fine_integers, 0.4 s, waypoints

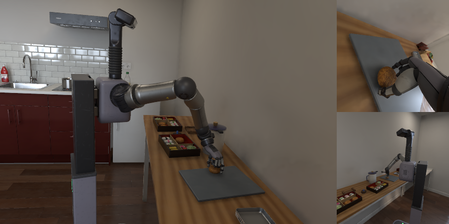R 466 -338 32, 0 0 -100, 27 -96 0, 43, tips 12 2 104, 13 77 105, 5 37 62, -8 34 55. Base. Camera -185 -1180 557, 40 88 -25, 91 -40 7
46578,-33821,3173,-31105,-4296,-33,4253,1238,164,10449,1279,7698,10536,503,3655,6214,-838,3387,5550,0,0,0

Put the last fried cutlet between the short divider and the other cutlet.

46588,-33854,3169,-31088,-4454,98,2081,1227,901,10446,1277,6873,10533,503,3658,5880,-838,3388,5216,-4,-12,-2
